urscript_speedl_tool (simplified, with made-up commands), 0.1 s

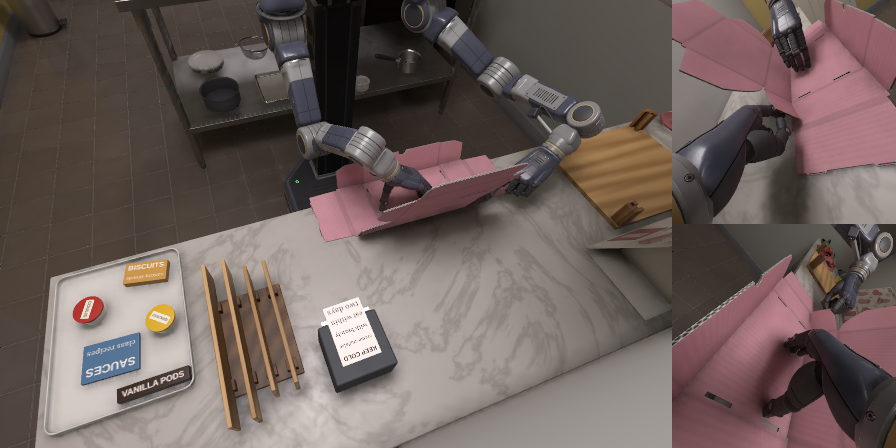R 192 732 561, 8 98 -17, 94 -2 34, 96, tips 14 -9 123, 22 104 125, 3 102 125, -12 102 122, -28 102 104. L 470 725 590, -13 99 -9, 82 16 55, 0, tips 33 -78 95, 28 -110 122, 5 -40 64, -10 -37 59, -22 -38 55. Base. Camera 1567, 2 83 55, 100 -3 0

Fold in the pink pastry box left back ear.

right: speedl(in_tool([0.000, 0.000, 0.000, 0.00, 0.00, 0.00]), a=5)
right: rq_move(37)
right: set_thumb([0.000, 0.000, 0.000])
right: set_index([0.000, 0.000, 0.000])
right: set_middle([0.011, -0.003, 0.001])
right: set_ring([0.000, 0.000, 0.000])
right: set_little([0.000, 0.000, 0.000])
left: speedl(in_tool([0.131, -0.033, -0.048, 0.12, -0.04, -0.43]), a=5)
left: rq_move(255)
left: set_thumb([0.000, 0.000, 0.000])
left: set_index([0.000, 0.000, 0.000])
left: set_middle([0.000, 0.000, 0.000])
left: set_ring([0.000, 0.000, 0.000])
left: set_little([0.000, 0.000, 0.000])
set_base([0.000, 0.000, 0.00])
